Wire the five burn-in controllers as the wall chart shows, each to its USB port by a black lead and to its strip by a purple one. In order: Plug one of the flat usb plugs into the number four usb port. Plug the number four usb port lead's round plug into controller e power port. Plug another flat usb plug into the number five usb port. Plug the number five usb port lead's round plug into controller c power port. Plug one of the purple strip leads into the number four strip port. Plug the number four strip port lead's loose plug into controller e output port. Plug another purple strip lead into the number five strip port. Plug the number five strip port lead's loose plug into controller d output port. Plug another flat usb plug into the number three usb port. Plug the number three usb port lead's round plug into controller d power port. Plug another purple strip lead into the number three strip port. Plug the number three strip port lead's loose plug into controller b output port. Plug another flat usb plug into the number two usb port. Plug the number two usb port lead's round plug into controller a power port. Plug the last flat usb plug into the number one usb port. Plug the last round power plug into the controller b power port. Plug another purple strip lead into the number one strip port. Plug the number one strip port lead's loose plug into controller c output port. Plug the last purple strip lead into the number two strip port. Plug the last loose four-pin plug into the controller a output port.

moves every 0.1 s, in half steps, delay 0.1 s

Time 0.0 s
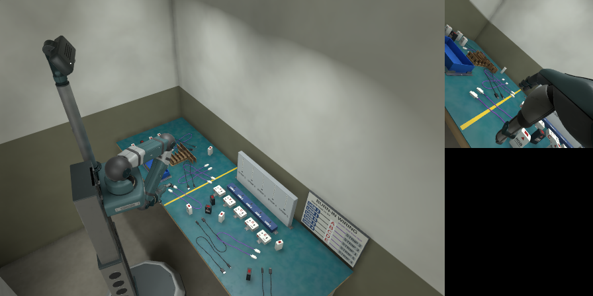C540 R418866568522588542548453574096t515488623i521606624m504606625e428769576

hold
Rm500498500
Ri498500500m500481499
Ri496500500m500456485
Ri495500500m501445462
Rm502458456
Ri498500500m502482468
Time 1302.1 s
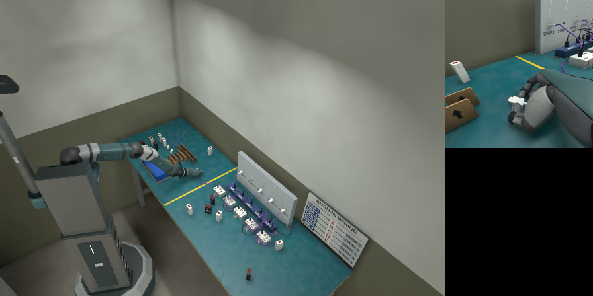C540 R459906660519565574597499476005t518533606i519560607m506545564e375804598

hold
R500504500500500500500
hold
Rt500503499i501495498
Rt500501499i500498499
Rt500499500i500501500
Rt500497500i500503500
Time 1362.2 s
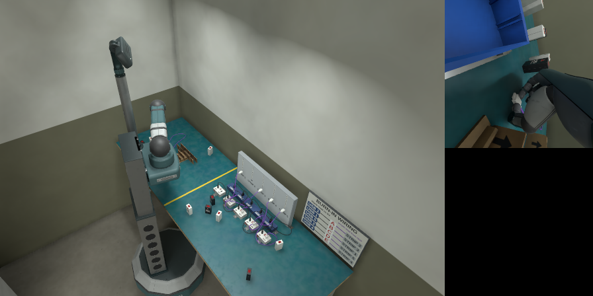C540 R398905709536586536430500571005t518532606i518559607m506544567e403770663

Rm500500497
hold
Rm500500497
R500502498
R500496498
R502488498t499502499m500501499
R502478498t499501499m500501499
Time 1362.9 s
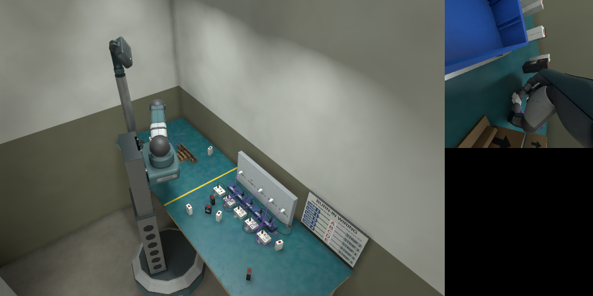C540 R398904708537586536430500571005t518532606i518559608m506544564e403769663

R502474500t499499500i501496498
R500472500m500500501
R500478500t499499500m500499502
R500488500i500497498m500499503
hold
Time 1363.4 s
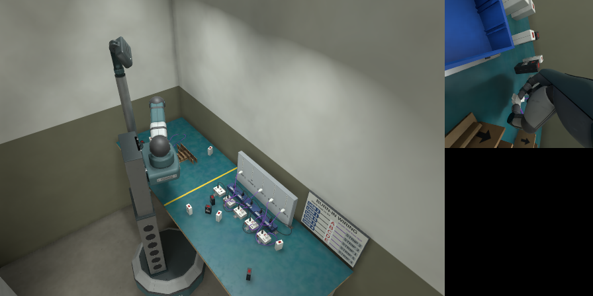C540 R398899708537586536430500571006t517530606i519558608m506544565e403764662

hold
hold
R500488500
R500472500
R500448500
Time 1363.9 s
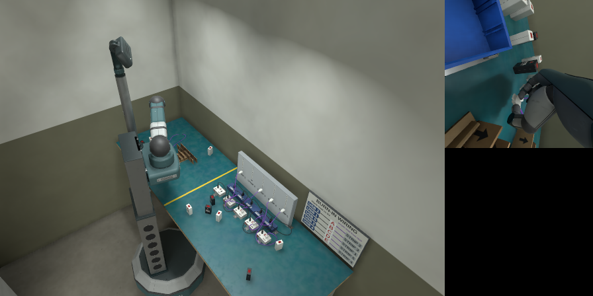C540 R398897708537586536430500571006t517530606i518558607m506544566e403763662

R500428500
R503410505m500500501
R507400509
R514402523502504500500t500502499i501497498
R522408536502506500500i501496498m500501499
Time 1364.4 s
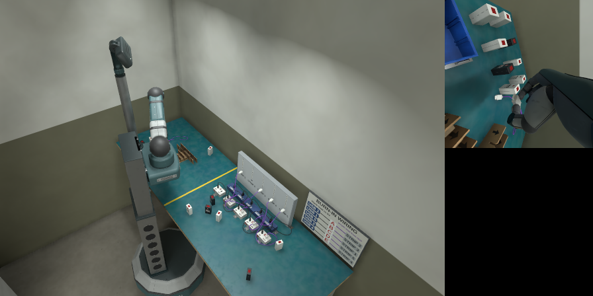C540 R399873711537586536431499572006t517530606i519558607m506544567e405740654

R534414550502508500500m500501498
R541418559504510499500t499500500i500497499
R546422564504510499500m500499500
R548424565504510499500m500499501
R550424563504512501500t500500499
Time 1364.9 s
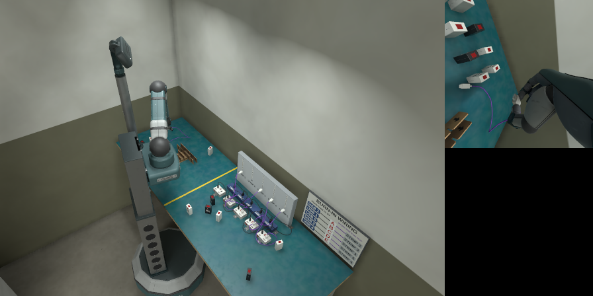C540 R409852726540584536437497577006t517530607i518558608m506544566e412727647

R553424561504512501500t500501499i501497498
R557424560504510499500
R557424560504510499500
R558424556504510499500t500502499i500497498m500501499
R556422552504510499500i500496498
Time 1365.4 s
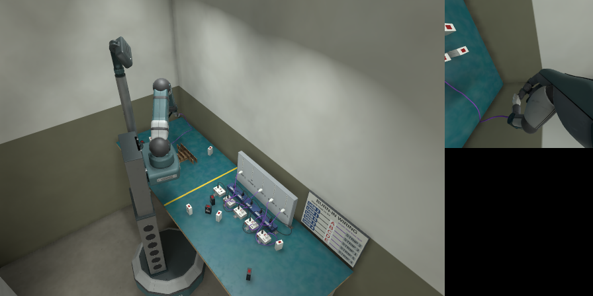C540 R423832742543583534444495583006t517531606i519558607m506544566e419722642

R548416542506508499500t500503499i501495497m500501498
R536410530506506499500
R521400518m500500498
R513394506504502499500t500500499i501496498m500500499
R506390501506500499500t499499499i500497498m500500501
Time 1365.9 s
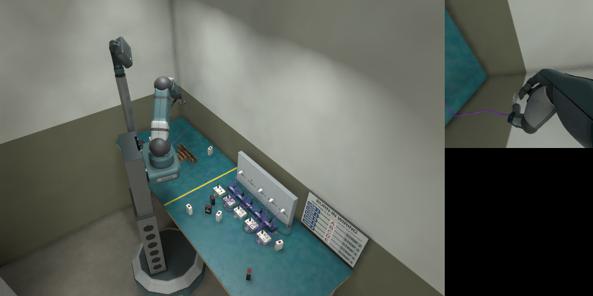C540 R431807749545582536448491585005t518531606i519558608m506545563e421714634

R502390498506500499500m500499502
R502390500504500499500m500499503
R502390500504500499500
R500392498504500499500
R500394498504500499500
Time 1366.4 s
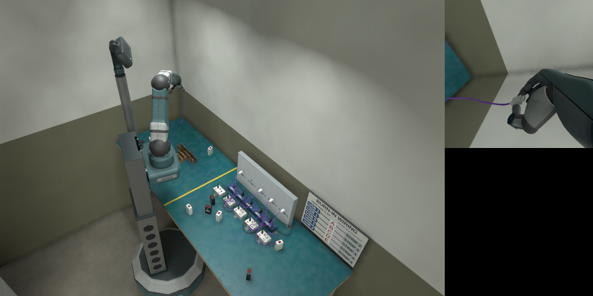C540 R432778749546579540448488584006t517530606i519558607m506544566e420706623

R500402500
R502408500502500500500
R502416500
R504424499
R513434494500504500500
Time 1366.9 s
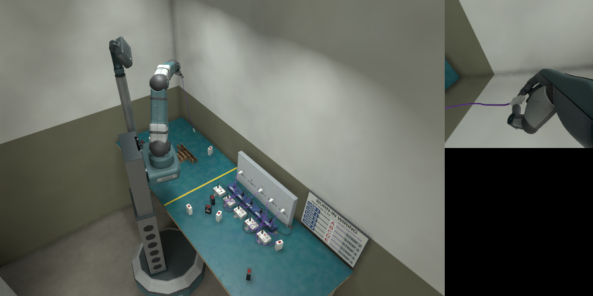C540 R432755749546579541448487584006t517530606i519558607m506544566e420703617

R528446488500506502500
R552462480497512504500
R572476469495516505500
R588486460493520505500
R597494453493522505500
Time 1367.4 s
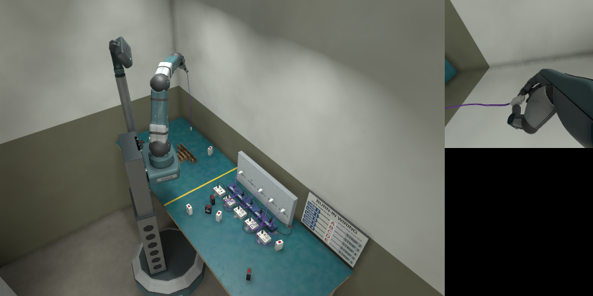C540 R446746742547581533458488590006t517530606i519558607m506544566e423701612

R600498448493524507500t501502500
R599498443493524507500i501497499
R597498439493524507500t501503499i501496499m500501499
R596498435493524507500i501495498m500501498
R591500428493524507500t500503498
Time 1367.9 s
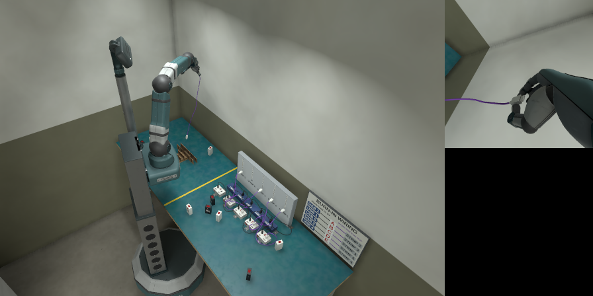C540 R470746727547586518478491597005t518531607i519558607m506545565e426699606

R585498425493524507500t500503498i501494497m500500498
R582498418493524507500
R579498416495524507500
R574498411495526507500m500500499
R570498408494526509500
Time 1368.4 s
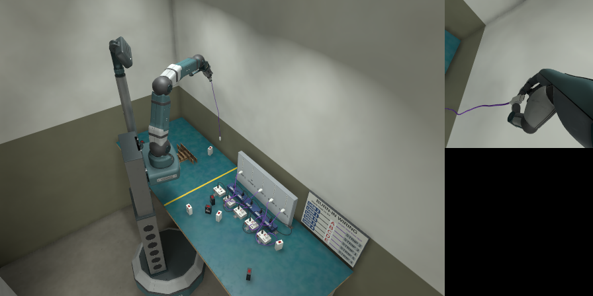C540 R490746705543590504501495600005t518532607i519558608m507545563e427697597

R566498406494526509500
R565498403494526509500
R563498401494528509500
R563496401494528509500
R563498401494530509500
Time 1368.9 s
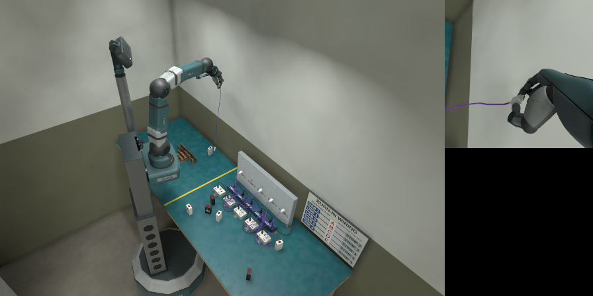C540 R504745680535593491525500597005t518532607i519558608m507545563e425695589

R563498401494530511500
R561498401494532511500
R559498398496532512500
R554498395496532510500
R546498392496532510500
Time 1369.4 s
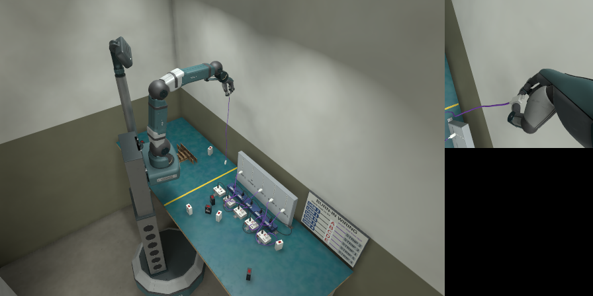C540 R518745655521596480551507586005t518532607i519558608m507545563e425695585

R537498387496532512500
R527498385498534512500
R519498384498534512500
R513498383498534512500
R507500382498534512500
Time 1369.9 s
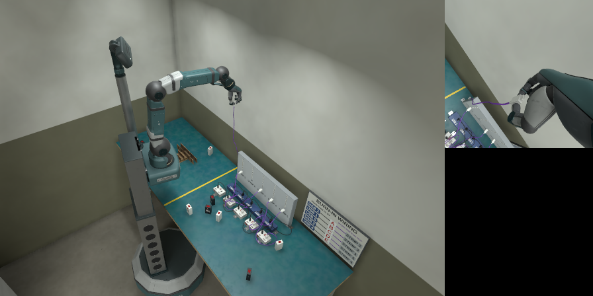C540 R523745626503597475573514567005t518532607i519558608m507545563e421695581

R501498383498534512500
R493498383500534512500
R486498386500534512500
R482498388500534512500
R477500393500534510500
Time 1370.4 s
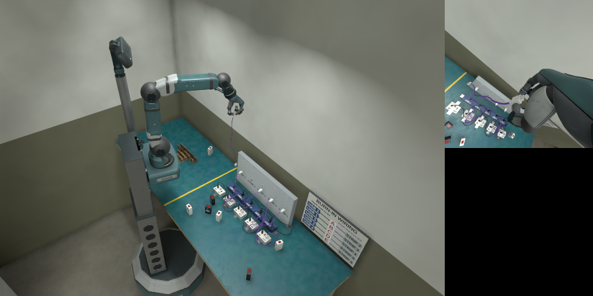C540 R519745599486596478588523542005t518532607i519558608m507545563e416695579

R475500405500532510500
R475498419500526510500
R482498440501520506500
R488500462499512504500
R495500479t499502498i501495497
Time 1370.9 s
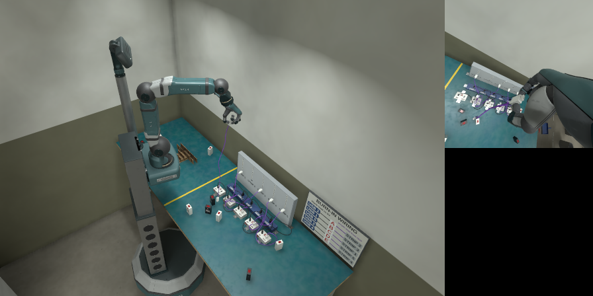C540 R513744582475595484593528522005t518532607i519558608m507545563e412695580

R498500489500502502500t498500499i500496498
Rt498499499i500497498m500500502
Rm500500503
R500500498t500500499
hold
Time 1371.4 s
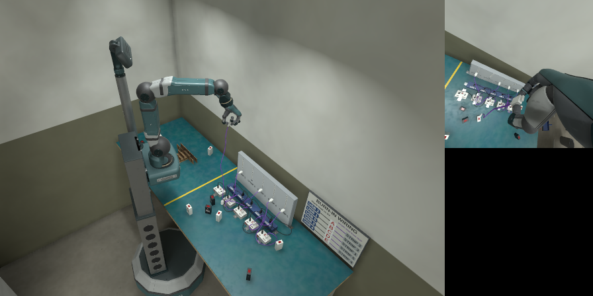C540 R513744581474595484593529521006t516530606i519558607m507545565e412695580

R502500498
hold
hold
hold
hold
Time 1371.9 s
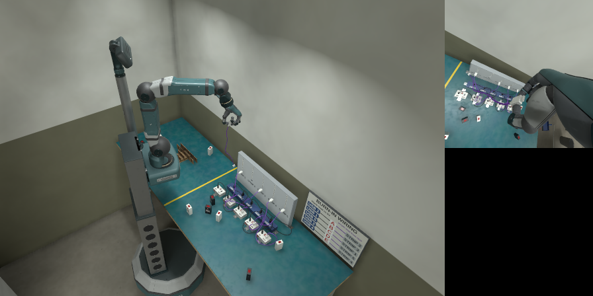C540 R513745581474595484593529521006t517530606i519558607m507545566e412695580

Rm500499501
hold
hold
B500500503
B499500513
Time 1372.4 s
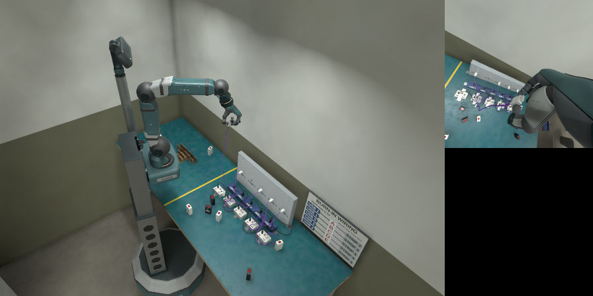C540 R513745581474595484593529522006t517530606i519558607m507544566e412695580

B497500526
B496500539
B495500550
R500500502500498500500 B494500560
B493500568
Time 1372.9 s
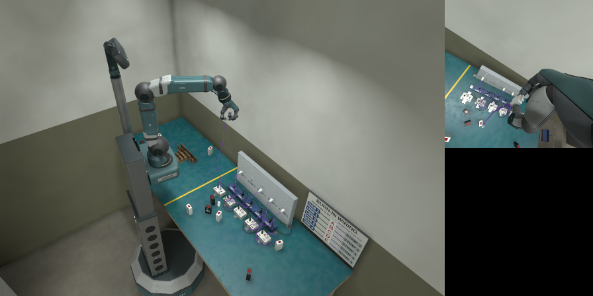C540 R509745596477595480589529536006t517530606i519558607m507544566e409695580

B492500574
B492499578
B492499580
B492499578
B492499575
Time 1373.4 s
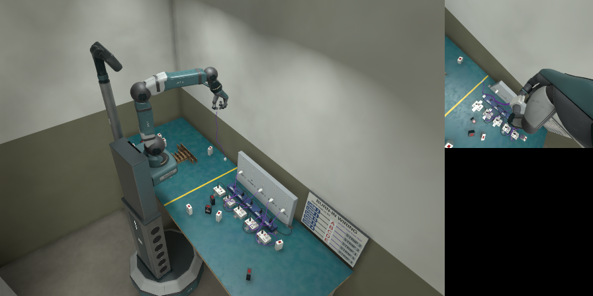C540 R495745623484595474575529559006t517530606i519558607m507544566e404695579

B492500570
B493500563
B494500555
B496500545
B497500533
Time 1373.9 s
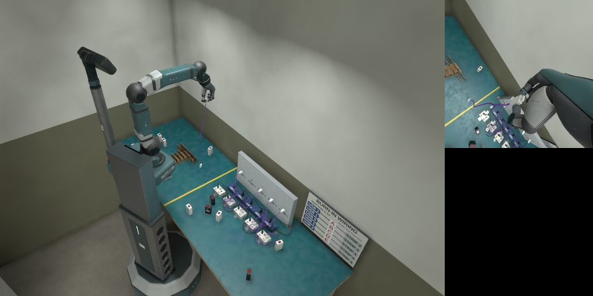C540 R479745639490595471561529574006t517530606i519558607m507544566e400695578

B498500519
R502500500
R502500498
hold
hold
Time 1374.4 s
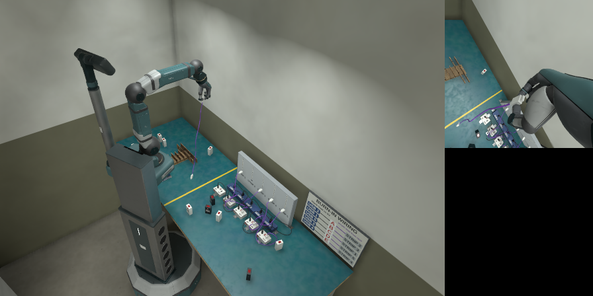C540 R477745642491595471558529576006t517530606i519558607m507544566e399695577

hold
hold
hold
hold
hold
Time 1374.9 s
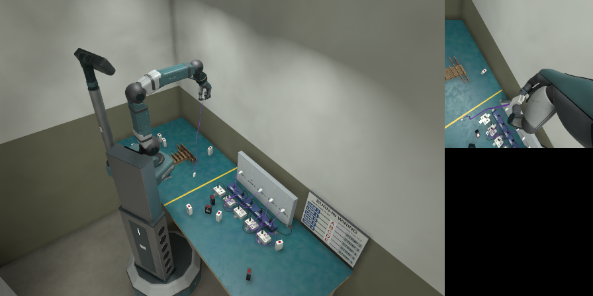C540 R477745642491595471558529576006t517530606i519558607m507544566e399695577

hold
hold
hold
hold
hold
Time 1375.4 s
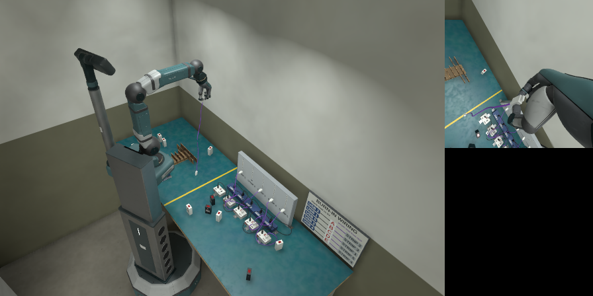C540 R477745642491595471558529576006t517530606i519558607m507544566e399695577

hold
hold
R504510503500500500500
R509524506
R519546509500502500500
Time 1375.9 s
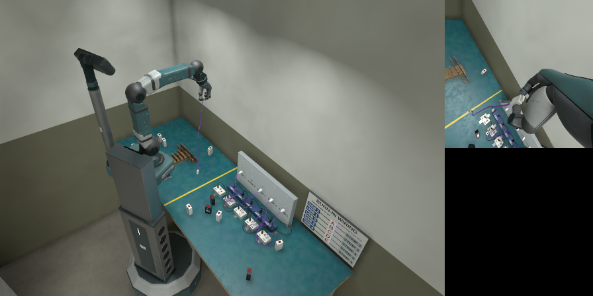C540 R477747642491595471558529576006t517530606i519558607m507544566e400695578

R526566512
R526586514
R519598517t501502499
R507602519502498498500t501503499i500497499m500501499
R494602521503496496500i501496499m500501498
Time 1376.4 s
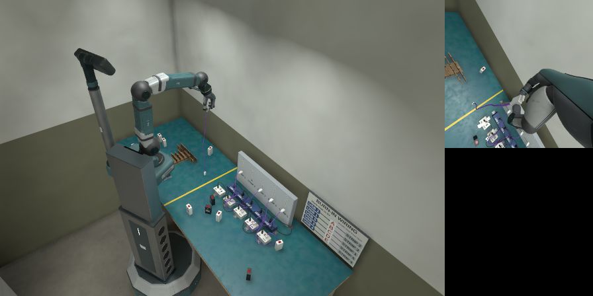C540 R483767646490595470559530575005t517531606i519558607m507544566e405695582

R485598532505492497500t500503498
R477592543507490495500t500503498i501494498m500500498
R468582558509488493500t500503498i501494497
R458574568513488492500
R451568573515486492500m500501499
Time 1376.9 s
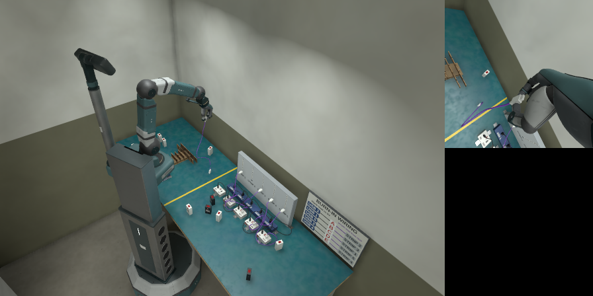C540 R477793658497597476553522582004t518532606i519558608m507544564e411695589

R447566574515486492500
R445564578515486492500
R445566578515486494500
R449568577515488496500
R453572575512490498500
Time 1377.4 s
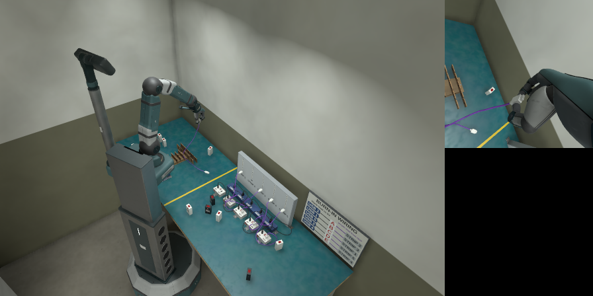C540 R466808676504599487544510589005t518532606i519558608m507545563e415697597

R459574576512490498500
R461576577510490500500
R461576575510490500500
R459576574510492502500
R457576574510492502500
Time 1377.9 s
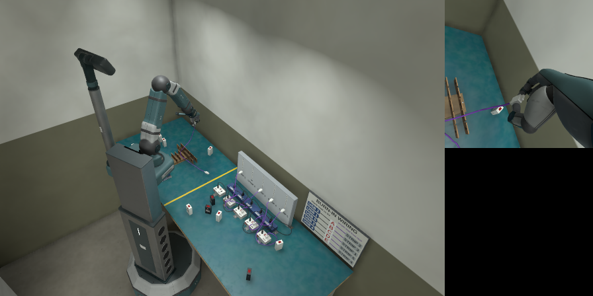C540 R456830697506600496535501594005t518532606i519558608m507545563e423708622

R455574574508492501500
R458572570508492501500
R461568566506492501500
R465564563506492501500
R468562562504492501500
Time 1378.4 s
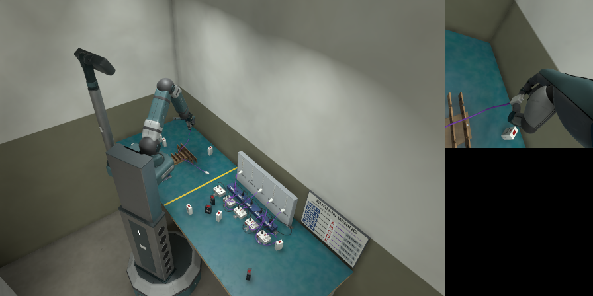C540 R447847713504600501529498596005t518532606i519558608m507545563e424719637

R472560560502494502500
R474556559500494502500
R476554557500494502500
R474556557502494500500
R472556556502494500500
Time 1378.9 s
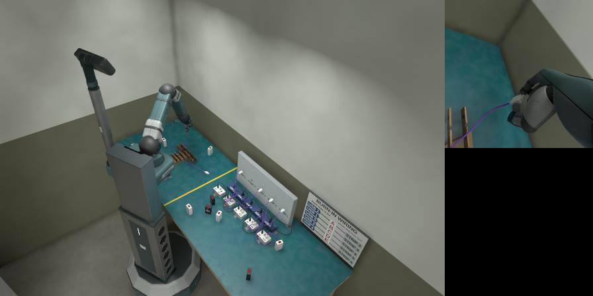C540 R440864729503600501523498597005t518532606i519558608m507545563e423739653

R470556556502494502500
R471554554500496502500
R471554554500494502500
R471554554
R467556553502494500500
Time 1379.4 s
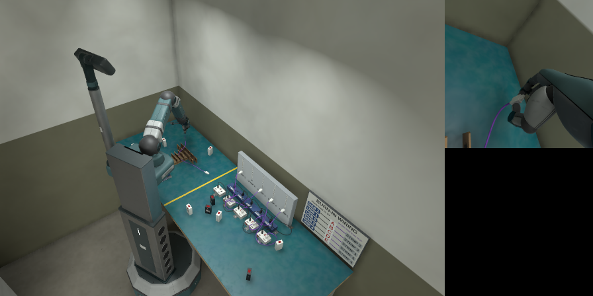C540 R433878742502600500518499598005t518532606i519558608m507545563e420753660

R467556553500494500500
R465554551500494500500
R463552551502494502500
R463552551502496502500
R466548545500496502500
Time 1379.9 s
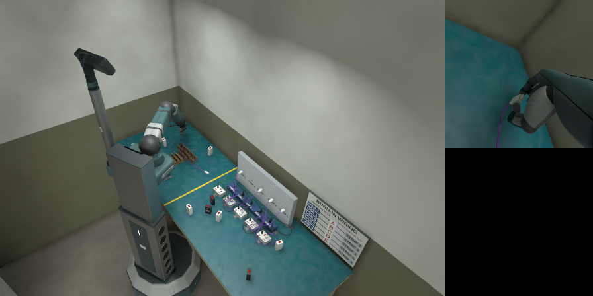C540 R424894757500600500513500599005t518532606i519558608m507545563e415780665

R471540538500496500500
R479528527502496500500
R487518518t499500499i501495497
R492510509t498499499i500497498m500499501
Rm500499502
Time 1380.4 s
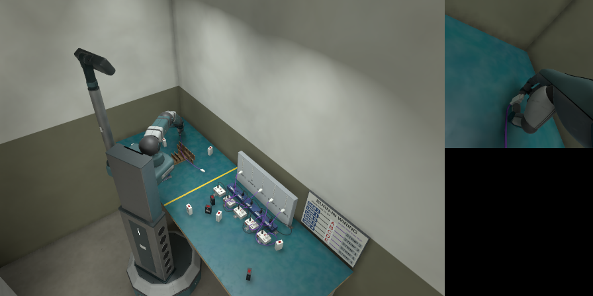C540 R419900764500600500510500599005t518532606i519558608m507545563e412794664

Ri500496498m500499503
hold
hold
R500502500500496498500
R500504500501494496500
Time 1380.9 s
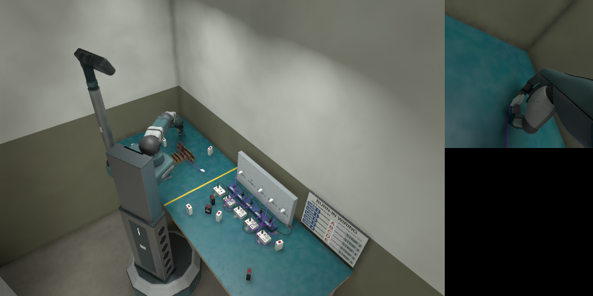C540 R419901764501600500509500600006t516530606i518558607m507544566e412795664

R500512500499494496500
R502518500499494496500
R502524498500498498500t501501500m500500501
R502524498504504503500t501502500
R500520498507512509500i501496498m500500499
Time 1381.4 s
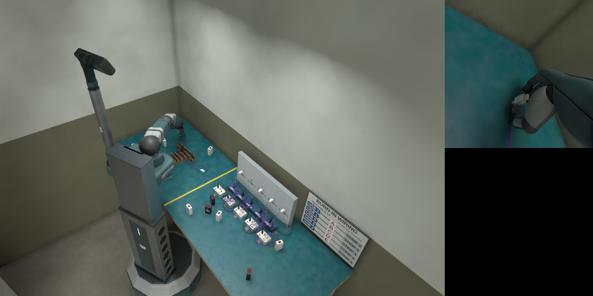C540 R419905764503600500507499600005t517531606i518558607m507544566e412801663

R500512498510520514500t501504499i501496499m500501498
R500504500511524518500i500497500m500500497
R500502500513526520500t501504499i500498500m500501498
R502502502515526521500t501503501i500498502m500499510
R502502500515526521500t501504502i500497502
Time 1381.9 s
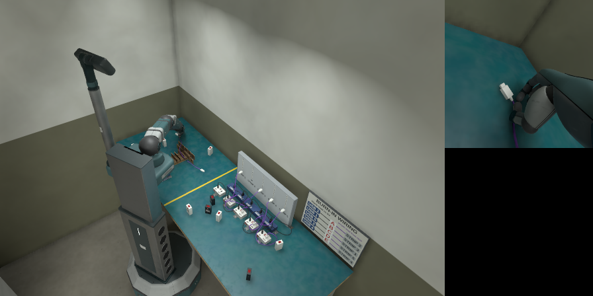C540 R418906764488599512528492596000t517535605i519553606m507544566e413799664

R502502500511522518500i500497501
R500502500506512511500t501499501i501496499
Rt501501499i500498499
Rt501504498i501496498m500500498
Rt502507497i501495496m500500497
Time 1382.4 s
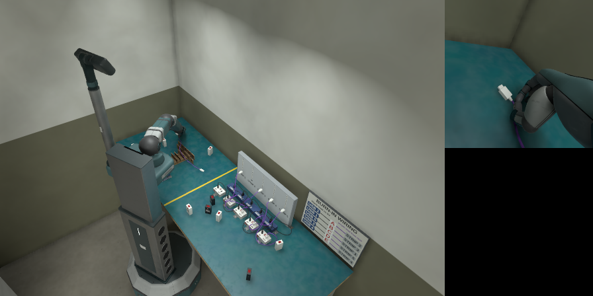C540 R418906764481596518538490592000t517537605i520549607m507544574e413797664

R500500500i501495497m500500497
Rm500500497
Rm500500497
Rt501506498m500500497
Rm500500497
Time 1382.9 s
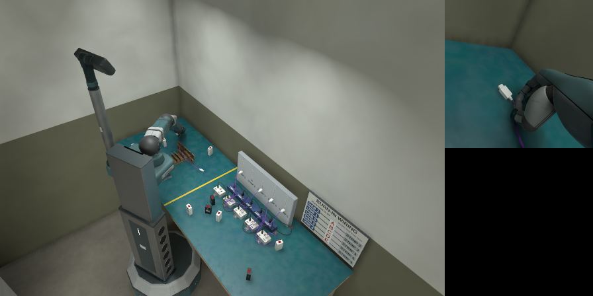C540 R418906764481596518538490592000t517538606i520549607m507544568e413797664

hold
Rt501500500i500503499m500500501
Rt500492501i498514501m499500505
Rt500486502i497520501
Rt500485501i498517501m500500505
Rt500486501m500500502
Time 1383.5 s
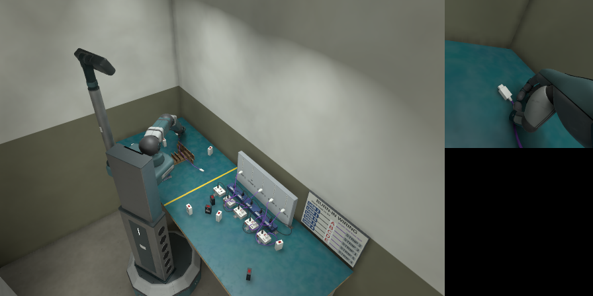C540 R418905764481596519538490592008t517531606i518564608m506544572e413797664

Rt500489500m500500502
Rt500491500
Rt499494500
hold
R500502498
